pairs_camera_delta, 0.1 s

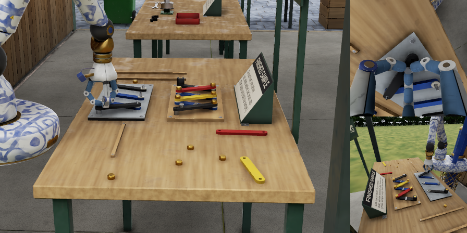R -230 -33 1874, -2 94 33, -34 -32 89, 10, tips 0 -14 132, 11 6 132, -11 6 132. Base. Camera 1491, 0 -94 -34

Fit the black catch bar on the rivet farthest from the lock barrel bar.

position x=-1 y=+2 z=+1 rotation rx=+0.1 ry=+0.4 rz=-0.9 grip=-10 thumb thumb_x=+0 thumb_y=+4 thumb_z=-2 index index_x=-6 index_y=-3 index_z=-4 middle middle_x=+8 middle_y=-4 middle_z=-5
